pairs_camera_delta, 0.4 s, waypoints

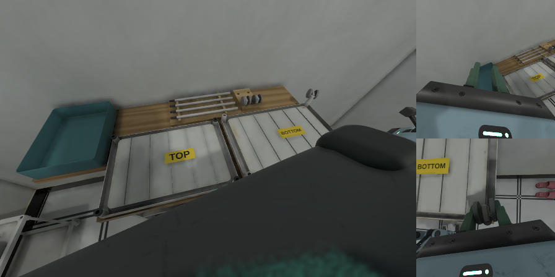R 581 11 541, -26 7 96, 89 -37 26, 38. L -494 -58 3, 0 -57 82, 89 38 26, 26. Base. Head -23 54. Camera 525, 0 -58 -81

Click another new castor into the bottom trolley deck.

R: position x=+0 y=+0 z=+2 rotation rx=-0.8 ry=+0.0 rz=+0.1 grip=+14 | L: position x=+3 y=-2 z=+0 rotation rx=-0.1 ry=-0.1 rz=+0.1 | base forward=+0 left=+1 turn_left=+0.0
